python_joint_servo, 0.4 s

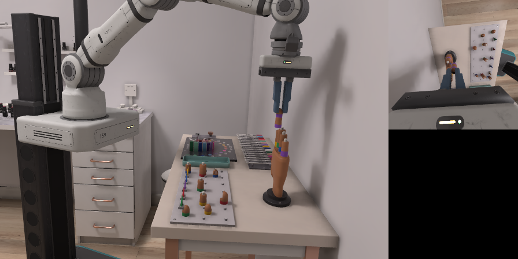R joints 8 49 57 0 75 61, 746 -93 245, -1 1 -100, -93 -36 0, 9. Torso joints 533. Base. Camera 872 -884 361, -39 89 -22, 91 41 3
arm.servo_j([0.136, 0.854, 0.989, 0.005, 1.305, 1.065])
arm.gripper.move(0.009)
torso.move(0.533)
base.move(0.000, 0.000, 0.000)

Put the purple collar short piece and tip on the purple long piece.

arm.servo_j([0.127, 0.895, 0.933, 0.007, 1.312, 1.073])
arm.gripper.move(0.000)
